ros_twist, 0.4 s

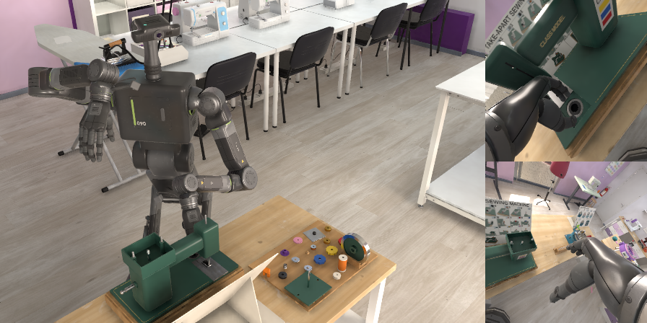R 504 8 535, 0 0 -100, 100 0 0, 96, tips 15 -12 123, 21 106 124, 4 106 125, -13 107 122, -28 104 102. L 406 223 94, -1 0 -100, -88 -48 1, 42, tips 15 -18 124, 24 -76 126, 7 -73 126, -10 -41 66, -21 -39 60. Base. Camera 1722 622 1280, -84 -14 -52, -16 99 -1

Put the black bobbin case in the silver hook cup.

right_twist: {linear: {x: -0.001, y: -0.001, z: 0.000}, angular: {x: 0.00, y: 0.00, z: 0.00}}
right_gripper: {position: 0.096}
right_thumb: {thumb_x: 0.000, thumb_y: 0.000, thumb_z: 0.000}
right_index: {index_x: 0.000, index_y: 0.000, index_z: 0.000}
right_middle: {middle_x: 0.000, middle_y: 0.000, middle_z: 0.000}
right_ring: {ring_x: 0.000, ring_y: 0.000, ring_z: 0.000}
right_little: {little_x: 0.000, little_y: 0.000, little_z: 0.000}
left_twist: {linear: {x: -0.009, y: 0.001, z: 0.005}, angular: {x: 0.00, y: 0.00, z: 0.00}}
left_gripper: {position: 0.037}
left_thumb: {thumb_x: 0.002, thumb_y: -0.012, thumb_z: 0.000}
left_index: {index_x: 0.000, index_y: 0.014, index_z: 0.000}
left_middle: {middle_x: -0.001, middle_y: 0.012, middle_z: 0.001}
left_ring: {ring_x: 0.000, ring_y: 0.000, ring_z: 0.000}
left_little: {little_x: 0.000, little_y: 0.000, little_z: 0.000}
cmd_vel: {linear: {x: 0.000, y: 0.000}, angular: {z: 0.000}}
